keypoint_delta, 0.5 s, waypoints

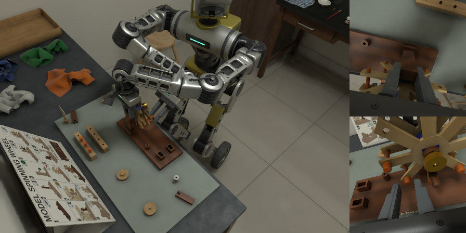R -70 842 690, -64 49 -59, -67 3 74, 24. L -163 793 669, -2 100 -2, -66 0 76, 25. Base. Camera 938, 1 77 64, 100 -2 0

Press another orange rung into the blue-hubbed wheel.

R451407570596543492577549467 L500502501518500483485500520 B500500500
